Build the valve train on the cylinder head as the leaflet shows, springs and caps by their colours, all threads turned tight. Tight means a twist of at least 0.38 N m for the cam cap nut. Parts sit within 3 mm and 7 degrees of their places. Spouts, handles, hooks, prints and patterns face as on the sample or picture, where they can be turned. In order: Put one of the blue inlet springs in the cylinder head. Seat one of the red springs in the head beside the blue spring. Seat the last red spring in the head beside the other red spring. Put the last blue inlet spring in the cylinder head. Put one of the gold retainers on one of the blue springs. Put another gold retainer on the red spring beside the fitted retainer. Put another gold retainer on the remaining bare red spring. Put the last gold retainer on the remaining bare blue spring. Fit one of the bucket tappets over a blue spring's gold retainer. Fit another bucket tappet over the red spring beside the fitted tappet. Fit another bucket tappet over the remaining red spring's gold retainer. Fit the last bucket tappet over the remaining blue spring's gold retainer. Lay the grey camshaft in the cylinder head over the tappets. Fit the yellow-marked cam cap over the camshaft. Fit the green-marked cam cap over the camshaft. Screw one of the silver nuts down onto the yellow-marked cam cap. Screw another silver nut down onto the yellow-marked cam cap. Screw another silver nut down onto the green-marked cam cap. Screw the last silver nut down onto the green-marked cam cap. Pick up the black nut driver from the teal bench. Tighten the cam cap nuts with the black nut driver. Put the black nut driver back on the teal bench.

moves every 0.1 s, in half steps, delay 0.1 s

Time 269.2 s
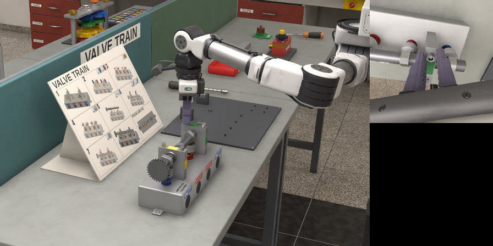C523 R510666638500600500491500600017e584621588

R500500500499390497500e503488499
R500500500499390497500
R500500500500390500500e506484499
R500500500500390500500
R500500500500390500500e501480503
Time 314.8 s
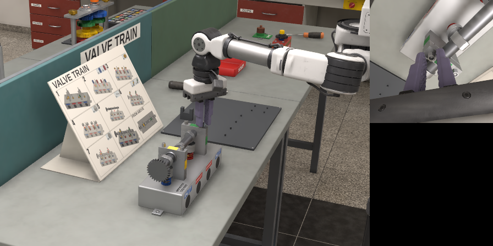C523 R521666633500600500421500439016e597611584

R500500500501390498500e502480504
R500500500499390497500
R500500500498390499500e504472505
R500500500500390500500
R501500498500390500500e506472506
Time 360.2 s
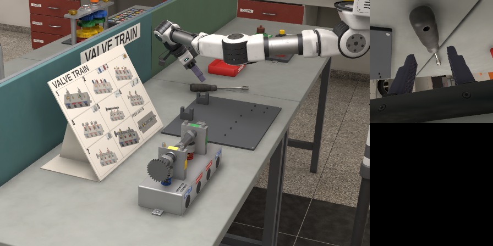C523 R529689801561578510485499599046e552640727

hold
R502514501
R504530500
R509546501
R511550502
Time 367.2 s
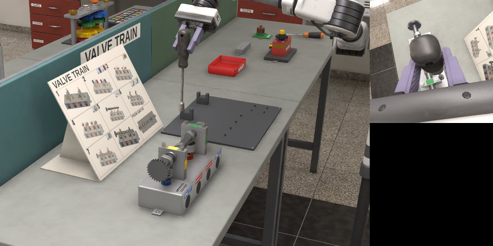C523 R506615639462565434413499549033e610592642

R514516490
R518518485501496498500
R516518486
R509514494500498500500
R503508499
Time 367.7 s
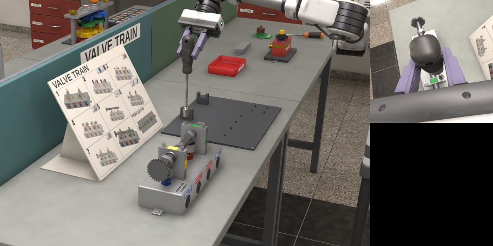C523 R509619636464566433412500547033e613593640

hold
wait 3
R499500497
R499504497
R501508498
R502508501
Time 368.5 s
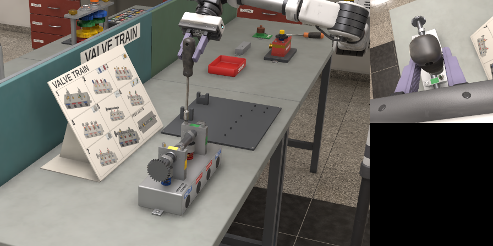C523 R510620636464565433412500547033e613594640

R500508500
R500510500
R499510502
hold
hold
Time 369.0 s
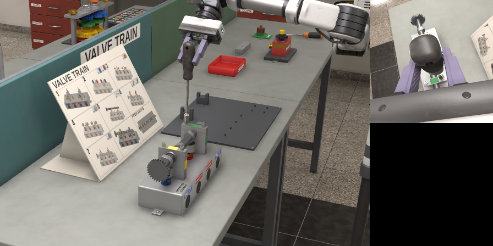C523 R510623636464565433412500547033e613595639

hold
R500500500500502500500
R500504500500506500500
R500506500500512500500
R500504500500518500500
R502504501500522500500
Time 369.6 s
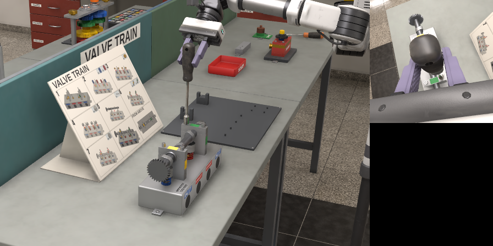C523 R509624636462565434414501551033e614596639

R501506503500522500500
R499508502500522500500
R499508502501524498500
R500506500501522498500
R500506500501516498500
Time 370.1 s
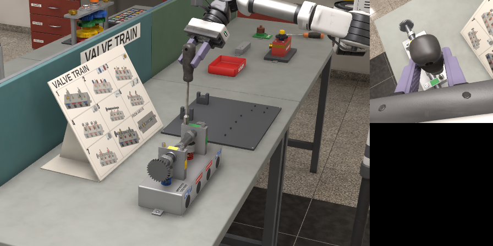C523 R509624636450564442424500565033e621599636

R500506500501512498500
R500506500501512498500
R500506500501512498500
R500500500500498500500
hold
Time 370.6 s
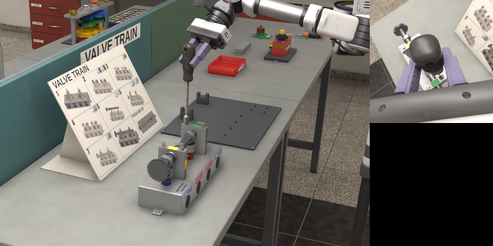C523 R509624637445565447431501572033e624601634

hold
hold
hold
R500494500
R500486500
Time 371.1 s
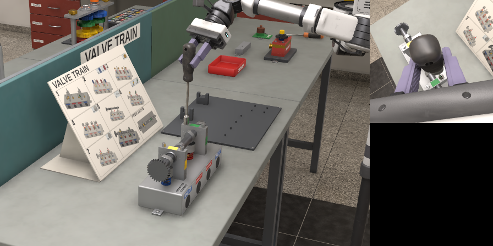C523 R509624636446565446429500571033e623601635

R501474498500498500500
R504468498500492500500
R513468494500480500500
R521472492500470500500
R529482487500464500500
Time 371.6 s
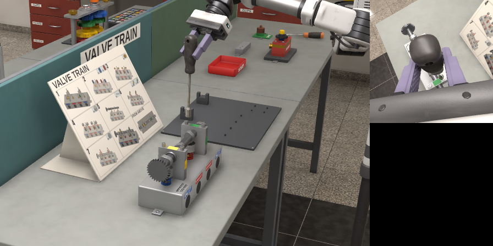C523 R511617636452565441423500564033e622597636

R532492487500466500500e487474513
R528498489500474500500
R521500492500484500500
R513500494
hold
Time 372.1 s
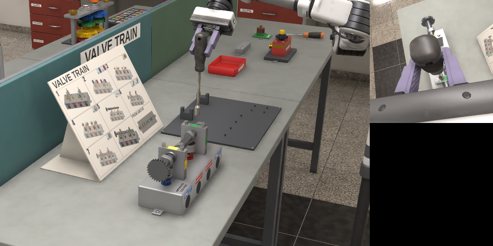C523 R518615633466565432411500545033e620592638

hold
hold
R503504499500498500500
R506510499
R513516494501496498500
R519518493501496498500
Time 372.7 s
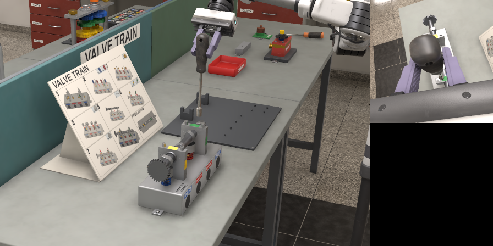C523 R518616633467565432410500544033e620592638

R516516493500496500500
R508514498
R503508499
hold
hold
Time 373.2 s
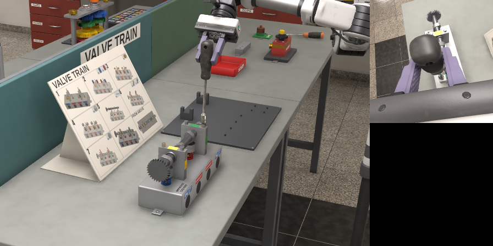C523 R521620632469565431409500541033e622594637

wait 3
R500502500
R500504500
R500506500
R500508500
R500508500
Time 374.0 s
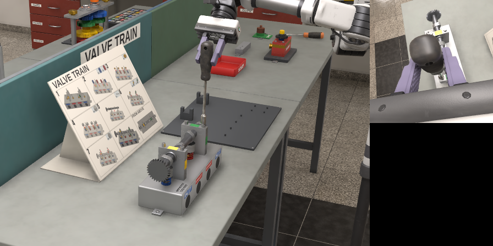C523 R521621631469565431409500542033e622595637

R500500500
R500498500
hold
hold
hold
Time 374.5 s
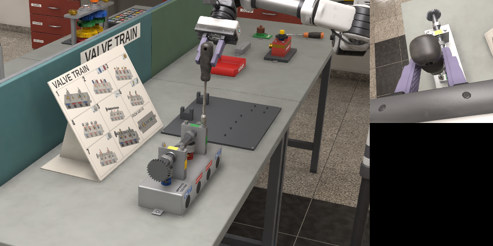C523 R521621631469565431409500542033e622595637

R500498500
hold
R500496500
R501494498
R499496497
R498502499
R499506502
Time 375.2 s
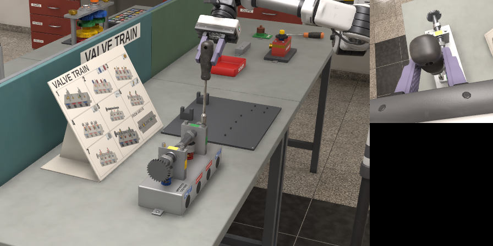C523 R521620631469565431409500542033e622594637

R502508501
R502506501
R500506500
hold
R500502500
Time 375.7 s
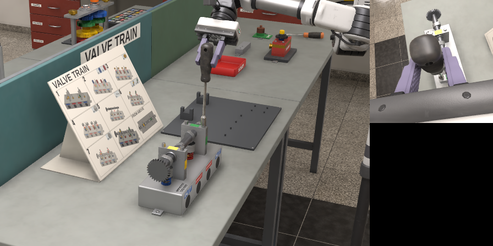C523 R521622631469565431409500542033e622595637

hold
R500500500502500501500
hold
R500500500500502500500
R499502502500508500500
R499504502500514500500
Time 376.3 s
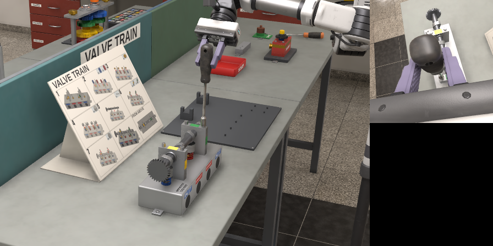C523 R521623631468565431409500542033e622596637

R499506502502518501500
R499506502502522501500
R499506502502522501500
R499508502503524499500
R499506502501524498500
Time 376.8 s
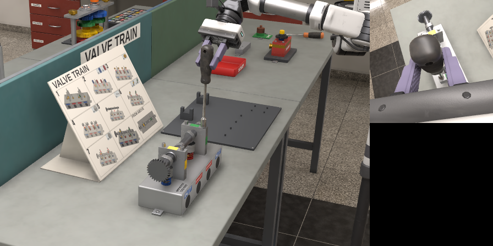C523 R521623631458565437417500555033e628599634

R499506502503520499500
R499506502503516499500
R499506502501512498500
R500500500500500500500
R500500500500496500500
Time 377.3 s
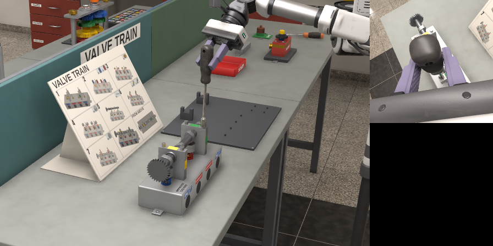C523 R521623632450565443425500566033e633601633

hold
hold
hold
R500492500
R499484497
R497474493
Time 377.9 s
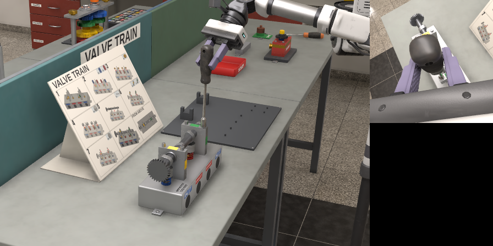C523 R521623631451565442424500565033e632601633

R492468483500496500500
R482470461500482500500
R473480441500470500500
R468488433500464500500
R471492437499460502500e435482521
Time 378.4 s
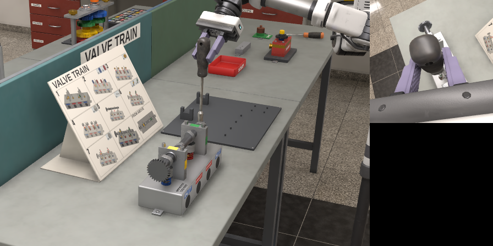C523 R517616624458566437417500556033e626598635

R472494438499460502500e431484524
R473498441498460499500e428490526
R474500439498460499500e424498528
R472500438499460502500e422502532
R471500437499462502500
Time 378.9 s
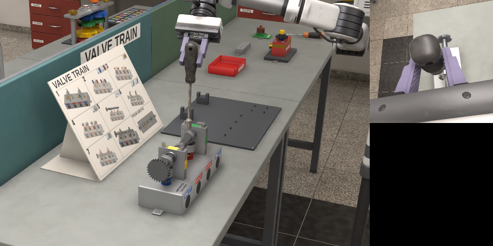C523 R510615608483565426403500523033e608595641

R470500439500466500500
R476502452498478499500
R483502466
R493500481
R498498492500500500500
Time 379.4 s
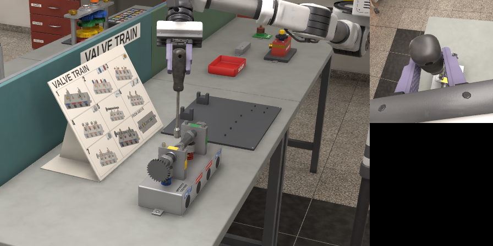C523 R504615595500565424400500499033e591597650

hold
hold
R503504502500498500500
R508510502500496500500
R517516503500492500500
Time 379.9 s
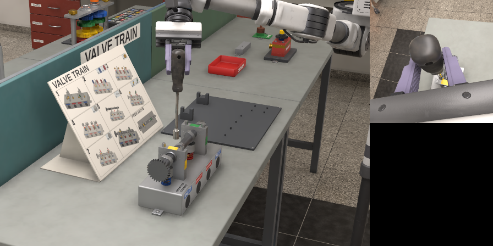C523 R504615594501566424400500499033e590598650

R521520504500490500500
R517518503500492500500
R509514501
hold
R502502501
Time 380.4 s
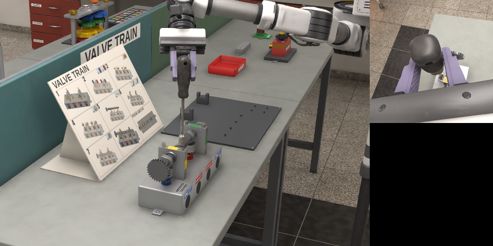C523 R507620595505565425400500493033e592599648

hold
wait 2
R501500498
hold
R501502498
R500506500
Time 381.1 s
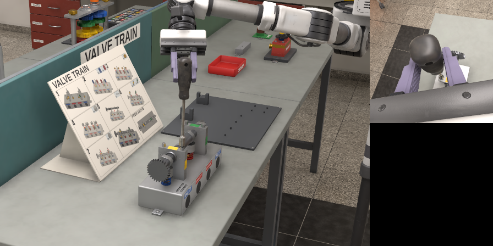C523 R508620595505565425400500493033e593600648

R500508500
R500508500
R500508500
R500506500
R499504502
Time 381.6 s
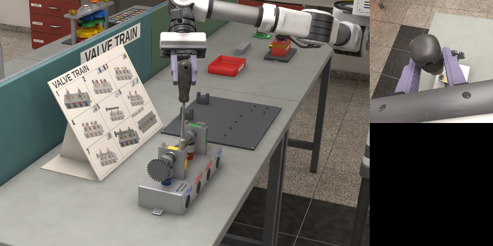C523 R508622594505565425400500493033e593601647

hold
hold
hold
R500500500500502500500
R500504500500506500500
R500506500500512500500
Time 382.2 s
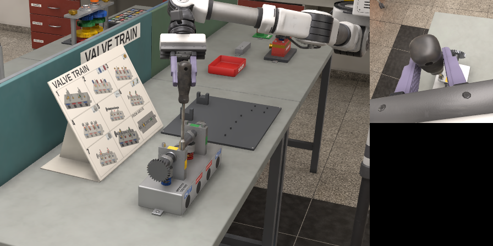C523 R508623595505565424400500493033e593601647

R500506500500518500500
R500506500502522501500
R500506500502522501500
R497506501500522500500
R497506501500522500500
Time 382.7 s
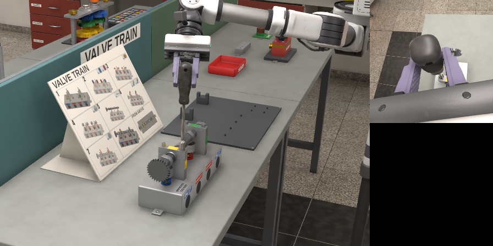C523 R508623595492565424401500510033e601601642

R497506501502524501500
R498506499502524501500
R497506501502522501500
R500506500502516501500
R500506500502512501500
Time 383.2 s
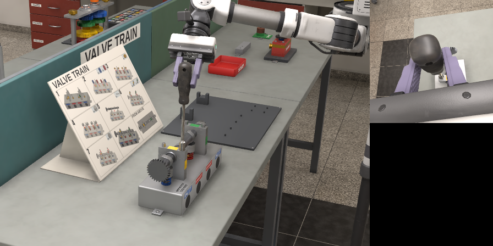C523 R507623595480565426403500526033e607602639

R500500500500500500500
hold
hold
hold
hold
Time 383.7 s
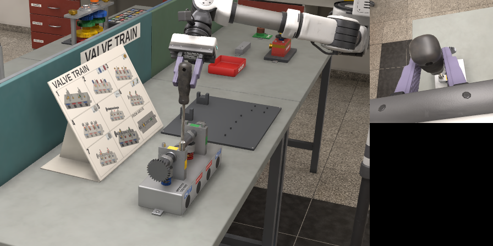C523 R507623595479565427404500528033e608602639

R500494500
R500488500
R500478500
R494472501500498500500
R475468506500488500500
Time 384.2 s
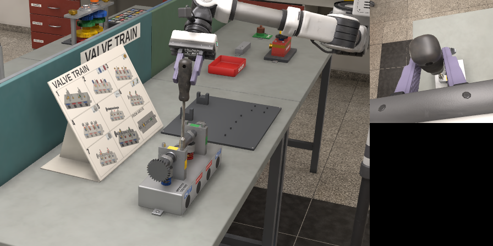C523 R507620595479565427404500527033e608601639

R454470514500480500500
R439480519500474500500
R438490521500474500500
R452496517500482500500
R469498512498492499500
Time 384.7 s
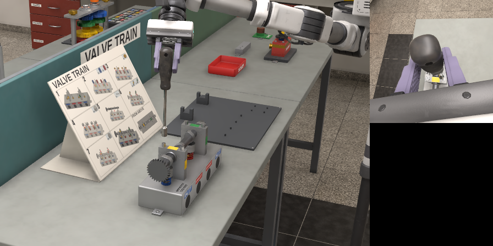C523 R495615599493566425400500509033e588599651

R486500503
hold
hold
hold
R504504500502498501500
R509508501502496501500
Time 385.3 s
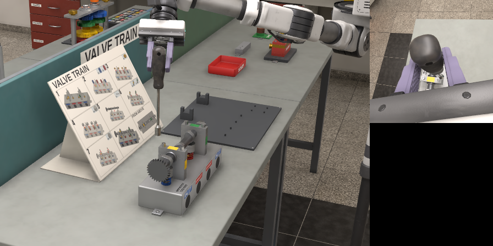C523 R492615599495565424400500507033e581600657

R517514499500492500500
R522518499500490500500
R517518499500492500500
R510514499
R503508499500498500500
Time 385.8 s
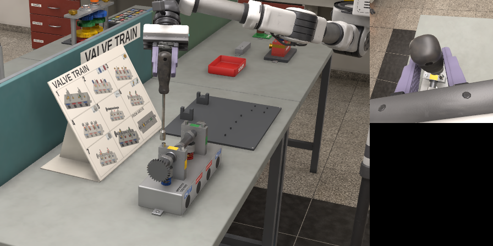C523 R496619599499566425400500501033e584601654

hold
hold
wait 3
R499502502
R499506502
R500508500
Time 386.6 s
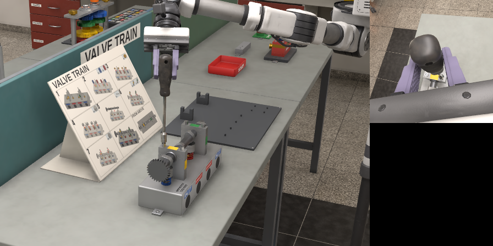C523 R496620599500566425400500500033e584602654

R500508500e503496499
R500508500
R500498500
hold
hold
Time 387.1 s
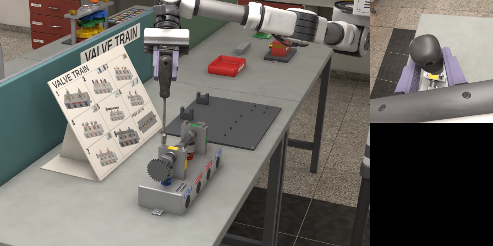C523 R496621599499565424400499500033e584602654

R500498500
hold
hold
R500498500
R501494498
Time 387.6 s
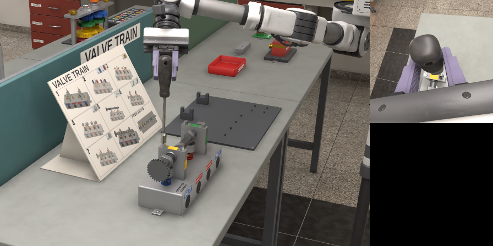C523 R496621599500566425400500500033e584601654

hold
R500500500
R499506502
R502506501
R502506501
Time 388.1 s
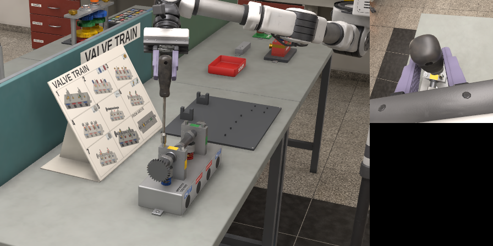C523 R496621599499566425400500500033e584601654

R500506500
R500506500
R500504500
hold
hold
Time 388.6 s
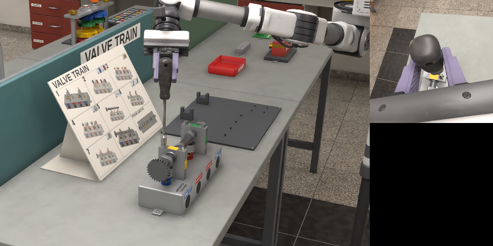C523 R496622599500566425400500500033e584602653

hold
R500500500502504501500
R500504500502508501500
R499506502500514500500
R499506502500518500500
R499506502500522500500
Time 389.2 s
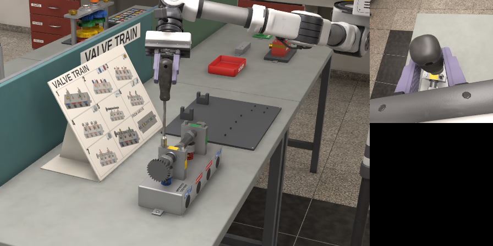C523 R496623599494566425400500508033e587602651

R500506500502522501500
R497508501503522499500
R497508501503522499500
R499508502503524499500
R499506502503524499500
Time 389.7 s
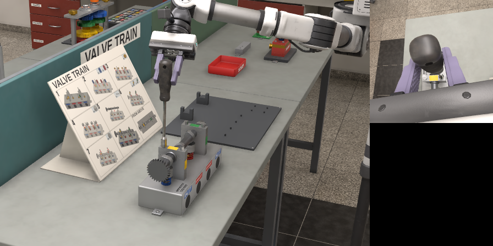C523 R495623599479565427404500527033e596603644

R500506500503520499500
R500500500500500500500
hold
hold
hold
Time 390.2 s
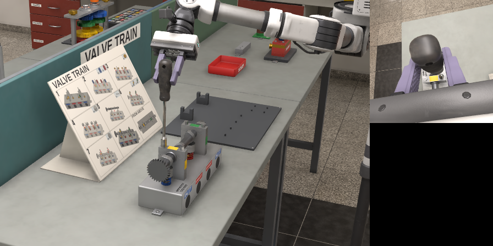C523 R495623599477565428405500531033e597603644

hold
R500494500
R500488500
R501478503
R502468513
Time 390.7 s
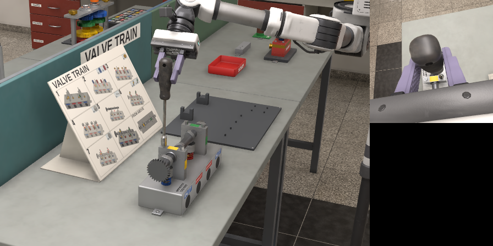C523 R495622599477565428405500531033e597603644

R508454545501502498500
R514446577503504499500
R519458599507508497500e517468503
R520476609512512496500e516474501
R520494616516518493500e515486498
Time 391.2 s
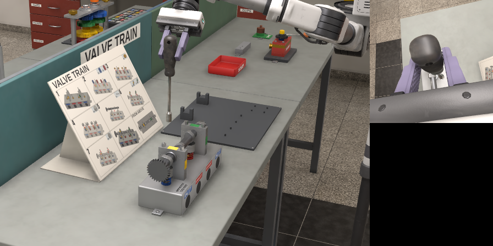C523 R498612616474568431406500535033e599597645

R519504618520522491500e509496496
R518512619523524489500e501502498
R515516620526524485500e490506501
R515522620527524484500e481512505
R514528622528524482500e474516508
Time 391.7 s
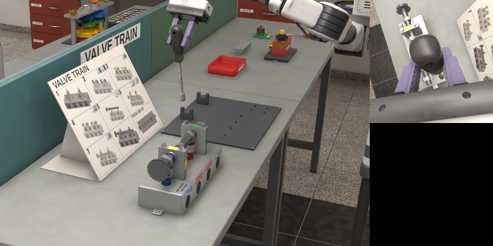C523 R503614646470582451415500553033e601596644

R515534620526524481500e470520510
R515538617524524480500e473506514
R516544615524522480500e476498516
R517548614523522479500e472506515
R519552610521524478500e466516517
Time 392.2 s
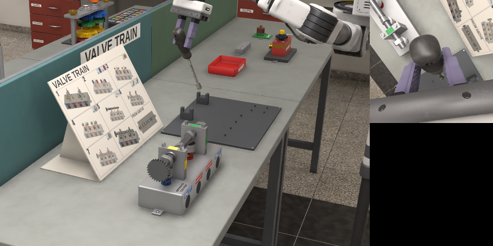C523 R507623676477594476428500569033e594598647

R518554608521524478500e467508519
R519556606521522478500e466510521
R518556605519520477500e458520526
R518558605517522476500e449534530
R516556604515522476500e447532536
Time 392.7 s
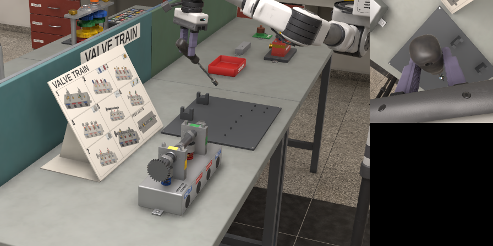C523 R511638704494600496443500582033e585602653

R519556603515522476500e454512540
R520554601513520475500e454510544
R518554600512520477500e448526550
R518554600510520476500e445540555
R518556600510520476500e446544561
